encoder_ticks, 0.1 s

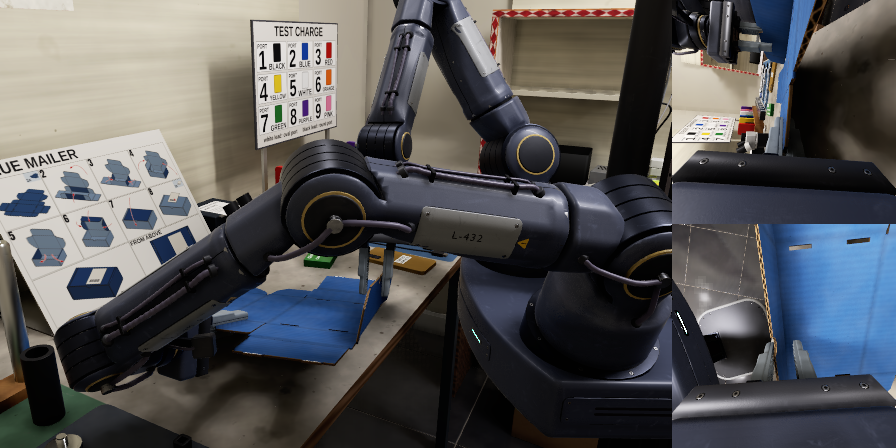R joints -10 31 19 129 -38 24 -17, 324 -21 91, 5 29 -96, 98 -20 0, 24. L joints 5 78 -9 46 43 106 142, 525 71 80, -54 -80 -26, 5 28 -96, 3. Torso joints 470. Base. Camera 381 771 469, 1 -95 -33, -100 -1 1
1936,2404,2269,3520,1619,2321,1851,24,2104,2931,1948,2570,2541,3258,3668,3,470,0,0,2048

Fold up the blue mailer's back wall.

1938,2403,2269,3520,1619,2321,1849,24,2104,2930,1948,2571,2541,3256,3667,1,470,0,0,2048
